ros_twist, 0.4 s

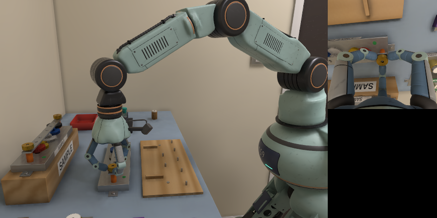R 595 220 904, 0 0 -100, 54 84 1, 27, tips 0 -22 133, 18 11 133, -18 11 133. Base. Camera 507 792 1236, -7 -96 -28, -100 7 1

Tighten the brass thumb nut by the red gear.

twist: {linear: {x: 0.000, y: -0.001, z: -0.001}, angular: {x: 0.00, y: 0.01, z: 2.19}}
gripper: {position: 0.026}
thumb: {thumb_x: 0.000, thumb_y: 0.000, thumb_z: 0.000}
index: {index_x: 0.000, index_y: 0.000, index_z: 0.000}
middle: {middle_x: 0.000, middle_y: 0.000, middle_z: 0.000}
cmd_vel: {linear: {x: 0.000, y: 0.000}, angular: {z: 0.000}}
